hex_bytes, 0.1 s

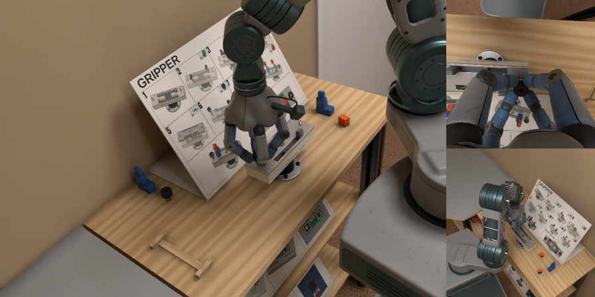R -14 616 711, 0 100 0, -99 0 -15, 19, tips 0 -18 157, 20 0 157, 0 20 157, -19 0 157. Base. Camera 722, -9 64 77, 99 14 0

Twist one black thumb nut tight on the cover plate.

8058058027F8808ADAF8A800800800800800800800800800800800800800800800
